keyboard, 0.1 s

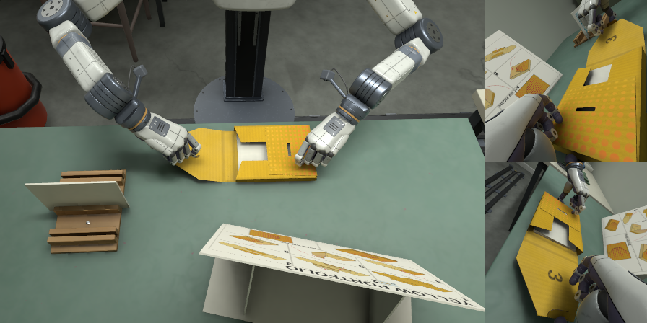R -131 796 487, 6 100 -2, 97 -6 -25, 31, tips 16 15 108, 16 78 108, 6 44 75, -10 41 66, -21 40 59. L 189 818 489, -20 96 -18, 70 27 66, 30, tips 15 -16 107, 16 -78 107, 6 -44 74, -10 -40 66, -22 -39 60. Camera 832, 3 86 51, 100 -3 0

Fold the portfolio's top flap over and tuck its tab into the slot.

R> d4 r9 x2 L> x1
